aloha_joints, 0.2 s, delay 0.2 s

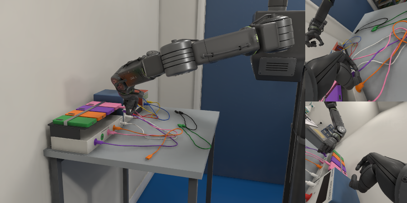R joints 64 35 -66 58 142 -49 -92, 665 -122 1029, 33 54 -77, 17 77 61, 7, tips 15 26 90, 15 53 92, 6 36 62, -9 34 55, -18 33 50. L joints 77 33 -97 70 121 -46 -78, 584 92 912, 18 -5 -98, 8 100 -4, 0, tips 15 -31 90, 16 -45 92, 5 -37 56, -8 -35 49, -18 -34 45. Torso joints 784. Base. Camera 178 1184 1255, 27 -93 -24, -96 -28 1
[1.336, 0.567, -1.700, 1.227, 2.106, -0.805, -1.363, 0.00, 0.015, -0.031, 0.090, 0.016, -0.045, 0.092, 0.005, -0.037, 0.056, -0.008, -0.035, 0.049, -0.018, -0.034, 0.045, 1.124, 0.619, -1.147, 1.020, 2.482, -0.849, -1.608, 0.08, 0.015, 0.026, 0.090, 0.015, 0.053, 0.092, 0.006, 0.036, 0.062, -0.009, 0.034, 0.055, -0.018, 0.033, 0.050, 0.784, 0.000, 0.000, 0.000]

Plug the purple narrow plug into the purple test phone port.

[1.323, 0.536, -1.661, 1.090, 2.130, -0.853, -1.394, 0.00, 0.015, -0.033, 0.089, 0.016, -0.042, 0.091, 0.005, -0.037, 0.056, -0.009, -0.035, 0.050, -0.018, -0.034, 0.045, 1.124, 0.619, -1.147, 1.022, 2.481, -0.848, -1.607, 0.08, 0.014, 0.026, 0.091, 0.014, 0.054, 0.092, 0.006, 0.036, 0.062, -0.009, 0.034, 0.055, -0.018, 0.033, 0.049, 0.784, 0.000, 0.000, 0.000]
